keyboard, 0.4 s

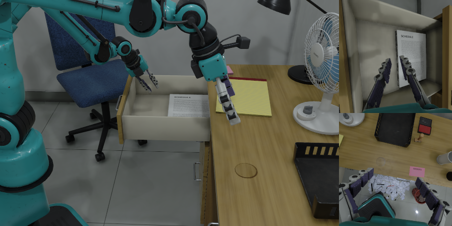R 152 475 748, 42 91 -2, -5 0 -100, 114. L -82 782 1416, 43 86 28, 87 -48 11, 27. Camera 1519, 0 55 84, 100 1 0

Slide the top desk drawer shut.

L> a85 r26 s4 k6 q5 j1 x17
